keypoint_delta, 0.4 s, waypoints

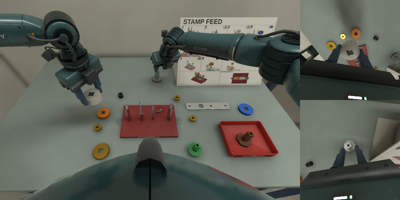R 48 424 555, -16 89 44, 92 -2 39, 32. L -189 350 314, 0 100 0, 52 0 86, 53. Base. Head 0 50. Camera 512, 0 77 64, 100 0 0

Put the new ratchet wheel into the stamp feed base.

R490505513496495509498497505 L500500500495499491506499508 B500500500
